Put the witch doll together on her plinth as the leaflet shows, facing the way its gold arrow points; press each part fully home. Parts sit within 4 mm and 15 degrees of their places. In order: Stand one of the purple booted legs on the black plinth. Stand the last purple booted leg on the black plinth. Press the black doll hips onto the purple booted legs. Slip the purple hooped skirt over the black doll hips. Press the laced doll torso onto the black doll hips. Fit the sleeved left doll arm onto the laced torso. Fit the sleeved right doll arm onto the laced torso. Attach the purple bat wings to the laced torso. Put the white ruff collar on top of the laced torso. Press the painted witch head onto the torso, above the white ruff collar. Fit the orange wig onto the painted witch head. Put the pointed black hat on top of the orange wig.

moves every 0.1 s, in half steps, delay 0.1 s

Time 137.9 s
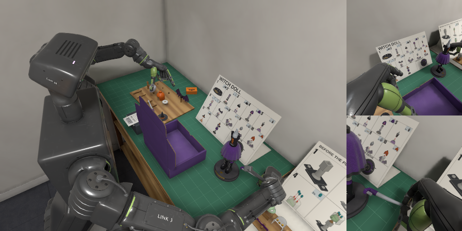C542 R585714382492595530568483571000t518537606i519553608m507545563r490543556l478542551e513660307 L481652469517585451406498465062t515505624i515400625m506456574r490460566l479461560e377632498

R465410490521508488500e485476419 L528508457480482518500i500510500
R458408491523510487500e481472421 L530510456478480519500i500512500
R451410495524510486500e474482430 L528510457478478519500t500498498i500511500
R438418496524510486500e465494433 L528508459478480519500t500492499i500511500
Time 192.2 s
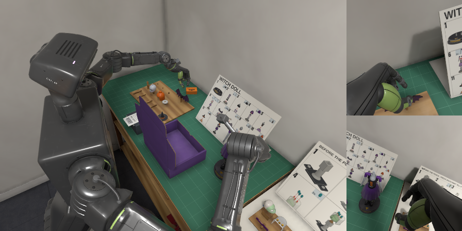C542 R553653365491596525588496547017t515524624i516569626m506543575r490540566l479539560e508644279 L511698538519593468421495439009t516471624i516438625m507456574r490460566l478461559e417638502

R496496395517512509500 L494550506t500496499i500503499m500500499r500500499l500500499
R495496397515510510500 L501536493t499501501i499496501m500500502r500500502l500500501
R495496397515510510500 L502514495503500501500i499496501
R495496409514510508500 Lr500500501
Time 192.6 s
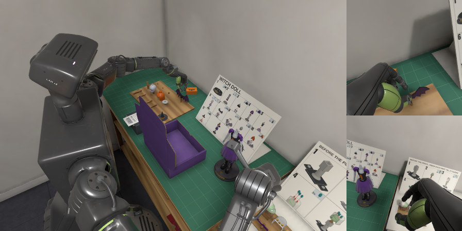C542 R552653343487592537592497539017t515524624i516569626m506543575r490540566l479539560e492640260 L509709542516593468419494442003t515467624i516441624m506456573r490460565l479461559e422644501

R497496429511508508500 Lt500501500
R497498454506504506500
R498498480
R499500498500500500500
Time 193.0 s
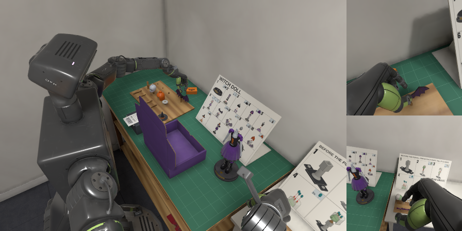C542 R552652327485588546594500533017t515524624i516569626m506543575r490540566l479539560e479633251 L509709541516594469419495441007t515469624i515437625m506456574r490460566l479461559e422644500

R498498501
R497498499
hold
hold
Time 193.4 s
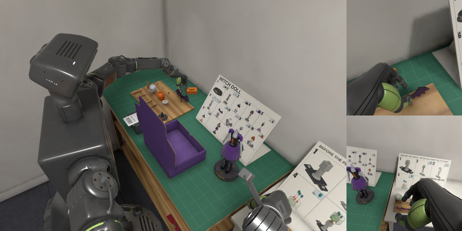C542 R552652327484588546594500533017t515524624i516569626m506543575r490540566l479539560e479632251 L509709542516594469419495441008t515469624i515437625m506456574r490460566l479461559e422644500

L497496499
R497500499
hold
R497498499
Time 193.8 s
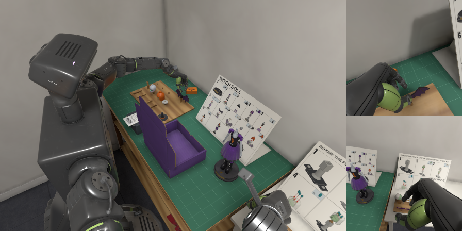C542 R552652327484588545594500533017t515524624i516569626m506543575r490540566l479539560e479632251 L509709542516594469419495441008t515469624i515437625m506456574r490460566l479461559e422644501

hold
L499500498
L502512495498500501500
L503526489497500502500
L505532488497500502500
L505532488497500502500
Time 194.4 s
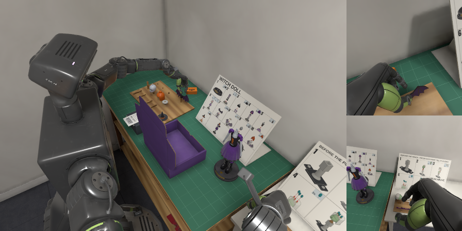C542 R552652327484588545594500533017t515524624i516569626m506543575r490540566l479539560e479632251 L510712541515594468419493441008t515469624i515437625m506456574r490460566l479461559e423645500

L503530489
L503526489499500503500
L502512495
hold
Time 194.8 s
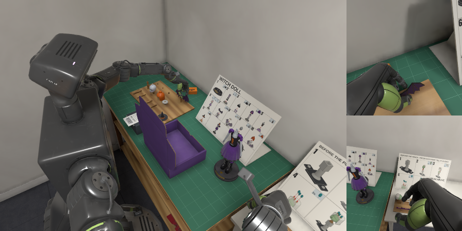C542 R552652327484588545594500533017t515524624i516569626m506543575r490540566l479539560e479632251 L511719538514593466419491442008t515469624i515437625m506456574r490460566l479461559e427649498

hold
Lt500495500i500505500
hold
Li501506500
Lt500496500i501506500
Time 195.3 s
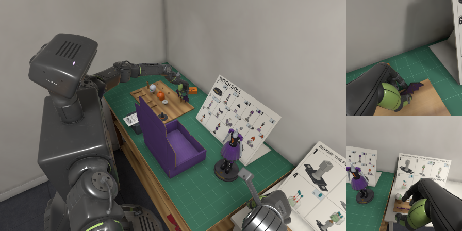C542 R552652327484588545594500533017t515524624i516569626m506543575r490540566l479539560e479632251 L511720538513593466419490442002t515466624i516441626m506456574r490460566l479461559e427649498

Lt500496500i501506500
Lt500496500i501506499
Lt500496500
Lt500497499i500504499
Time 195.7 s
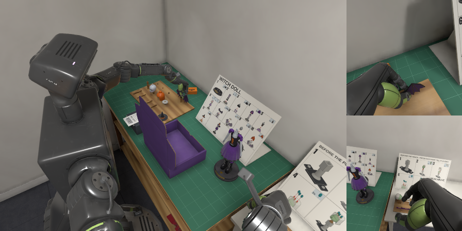C542 R552652327484588545594500533017t515524624i516569626m506543575r490540566l479539560e479632251 L511720538513593466419490442000t515462624i517447626m506456574r490460566l479461559e427649498

L499496498t501491496i501510496m500500498r500500498l500500498
L499482498t502485494i503517493m500500497r500500497
L497466499t502483493i503517492m500500497r500500497l501500497
R497498499 L497458499i503516493m500500497r500500497
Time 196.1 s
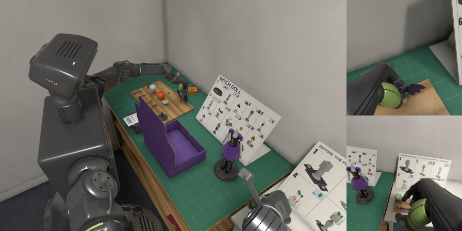C542 R552652327484588545594500533017t515524624i516569626m506543575r490540566l479539560e479632251 L511718538513593466419490442000t515461624i517449625m506456572r490460564l478461558e427648498

L499458498m500500497r500500497l501499498
L499474498m500500497r500500497l500500498
L499490498m500500497r500500497l500500498
hold
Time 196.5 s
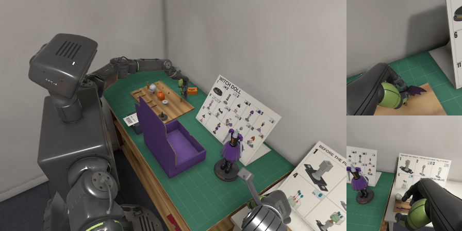C542 R552652327484588545594500533017t515524624i516569626m506543575r490540566l479539560e479632251 L511711538513593466419491442000t514460624i517449625m506456569r490460561l479460555e424645500

Lt504484494m500500497r500499497l500499498
hold
Lm500500497l500499498
L507492487500498500500
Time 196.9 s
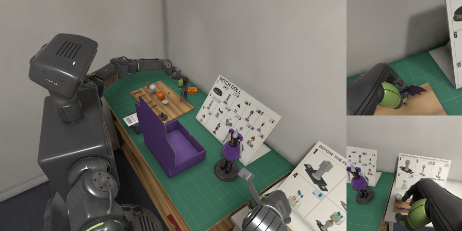C542 R552652327484588545594500533017t515524624i516569626m506543575r490540566l479539560e479632251 L511711538513593466419490442000t514460624i517449625m506456565r490459557l478459552e424645500

L521480468500496500500m500499498r500499499l500499499e497480504
L537468447501494497500e496472505
L549460431502494499500e506470503
L556456423502494499500t504484494r499498499
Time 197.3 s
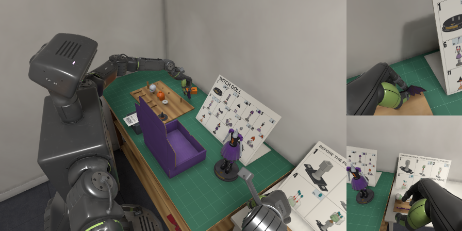C542 R552652327484588545594500533017t515524624i516569626m506543575r490540566l479539560e479632251 L517706530515593467421491439000t514460624i517449625m506455563r490459557l478458551e423641501

L557456422502492499500
L557456422502492499500
L557456422502492499500
L556456423502492499500
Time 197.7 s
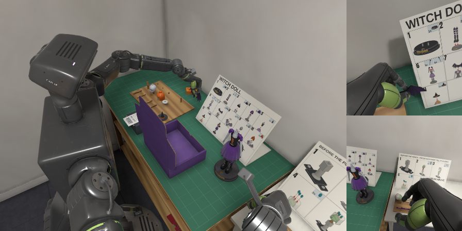C542 R552652327484588545594500533017t515524624i516569626m506543575r490540566l479539560e479633251 L530697513517594470425493435000t514460624i517449625m506455563r490457556l478458551e428636500

L553458422502492499500e544478485
L552458421502492499500e547476481
L548456418502492499500
L544456416502492499500
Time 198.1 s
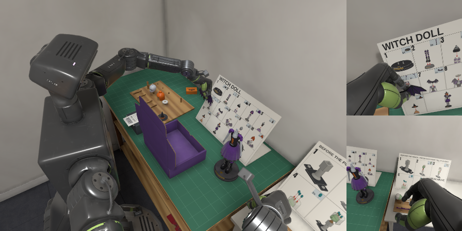C542 R552652327484588546594500533017t515524624i516569626m506543575r490540566l479539560e479633251 L543688496520594472429494430000t514460624i517449625m506455563r490457556l478458551e438631497

L539458414503492498500
L535458412503492498500
L532460409502492499500e554478465
L526460407502492499500e550472463
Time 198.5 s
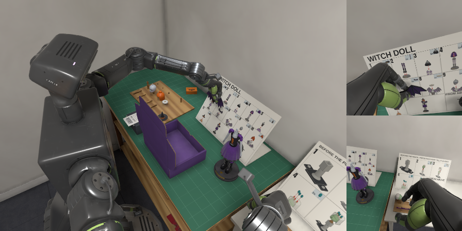C542 R552652327484588546594500533017t515524624i516569626m506543575r490540566l479539560e479632251 L552679477522595476433497426000t514460624i517449625m506455563r490457556l478458551e448628491

L522460408502492499500t505484494
L516464406502492499500
L515458404501492497500
L513462405502494499500e549478448
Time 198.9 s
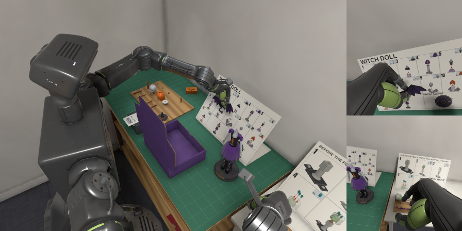C542 R552652327484588546594500533017t515524624i516569626m506543575r490540566l479539560e479632251 L557671456525595479438499422000t515461624i517449625m506455563r490457556l478458551e459622483

L514462407502494499500e551474439
L514462407502492499500e550476433
L513462405502492499500e549480427
L515462404502492499500e546480419
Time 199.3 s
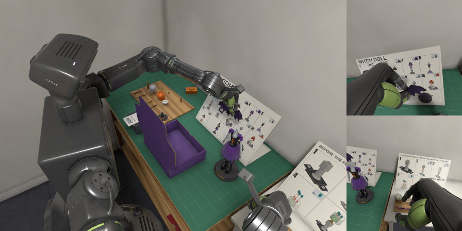C542 R552652327484588546594500533017t515524624i516569626m506543575r490540566l479539560e479632251 L561663435526595482443500418000t515461624i517449625m506455563r490457556l478458551e470617470

L513462405502492499500e542480415
L511472414502494499500e536488418
L510492423502494499500e529498424
L506516449502496499500
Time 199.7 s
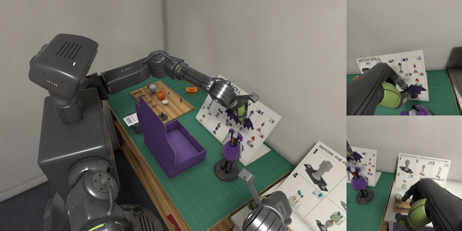C542 R552652326484588546594500533017t515524624i516569626m506543575r490540566l479539560e479632251 L565657415528595485447502415000t515461624i517449625m506455563r490457556l478458551e478613453

L502534478
L499532498t505484494i502515494
hold
L495500503
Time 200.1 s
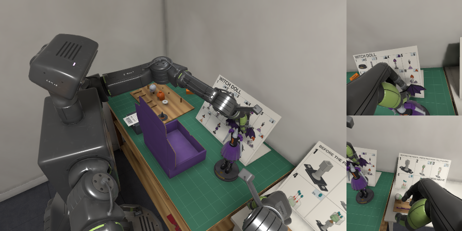C542 R552652327484588546594500533017t515524624i516569626m506543575r490540566l479539560e479632251 L566663410528595486448503414000t515460624i517449625m506455563r490457556l478458551e481616447

L496496500
hold
hold
L498498501502504499500
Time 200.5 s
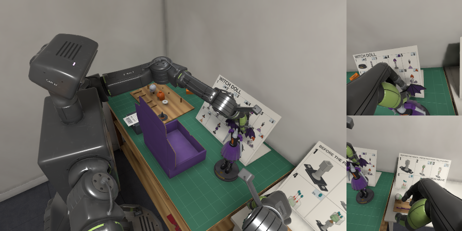C542 R552652327484588546594500533017t515524624i516569626m506543575r490540566l479539560e479632251 L566663409528595486448503415000t515460624i517449625m506455563r490457556l478458551e481616447

L498500501503510496500
L498500501503518496500
L497500499503520496500
L497500499503516496500
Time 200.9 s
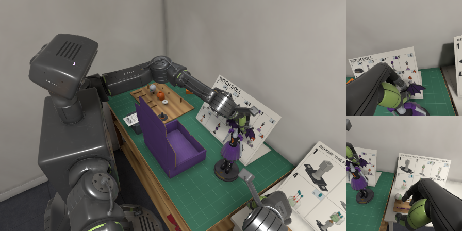C542 R552652327484588546594500533017t515524624i516569626m506543575r490540566l479539560e479632251 L566663409529595485440505420000t515460624i517449625m506455563r490457556l478458551e480617449

L497504499503510498500
L497508499502506499500
L496512500
L497508502
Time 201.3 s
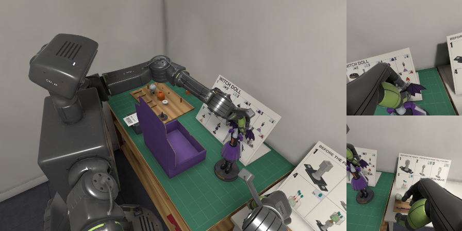C542 R552652327484588546594500533017t515524624i516569626m506543575r490540566l479539560e479632251 L566665409529594485435508424000t515460624i517448626m506455563r490457556l478458551e480617451

hold
hold
hold
L497488502
L497478502
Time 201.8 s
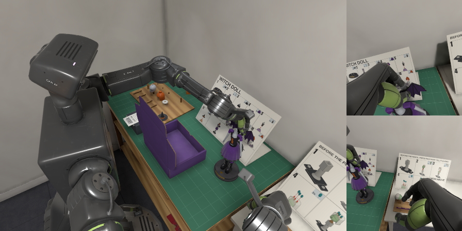C542 R552652327484588546594500533017t515524624i516569626m506543575r490540566l479539560e479632251 L566666409529595485435508424000t515460624i517448626m506455563r490457556l478458551e480618451

L497480502
hold
hold
hold
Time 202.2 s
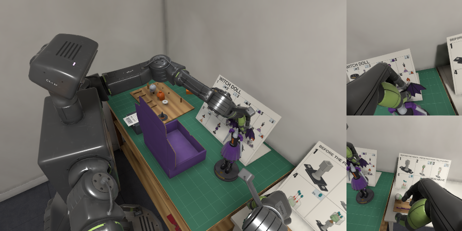C542 R552652327484588546594500533017t515524624i516569626m506543575r490540566l479539560e479632251 L566663409529595485435508424000t515460624i517448626m506455563r490457556l478458551e480617451

hold
hold
L497498504
hold
hold
L497498502
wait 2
L496500500503502496500
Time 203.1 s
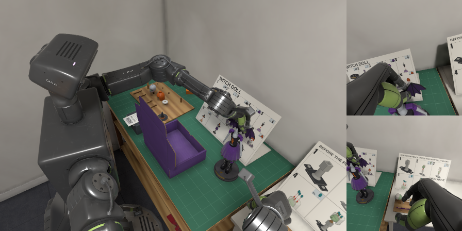C542 R552652327484588546594500533017t515524624i516569626m506543575r490540566l479539560e479632251 L566663409529595485435508424000t515460624i517448626m506455563r490457556l478458551e480617451

L496502500505504493500e500498500
L496504500505504493500
L496506500503502494500
L496510500
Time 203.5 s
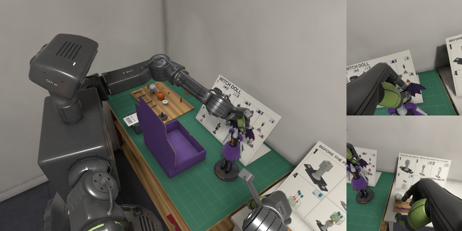C542 R552652327484588546594500533017t515524624i516569626m506543575r490540566l479539560e479632251 L566664409532594487434512426000t515460624i517448626m506455563r490457556l478458551e479617452

L497512502
hold
L498500501
hold
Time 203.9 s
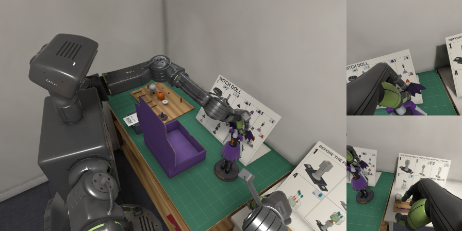C542 R552652327484588546594500533017t515524624i516569626m506543575r490540566l479539560e479632251 L566666409533593487434514426000t516460624i517448626m506455563r490457556l478458551e479618452

L496498500
hold
L497504502
L498508501
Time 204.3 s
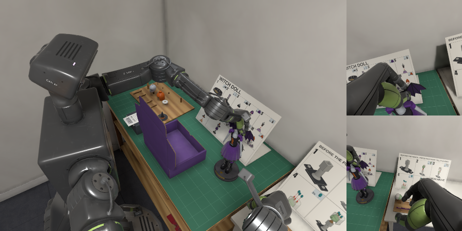C542 R552652327484588546594500533017t515524624i516569626m506543575r490540566l479539560e479632251 L566666409533593487434514426000t516460624i517448626m506455563r490457556l478458551e479618452

L498510501
L496512500
L497512499
L497516499t503486495i503517493
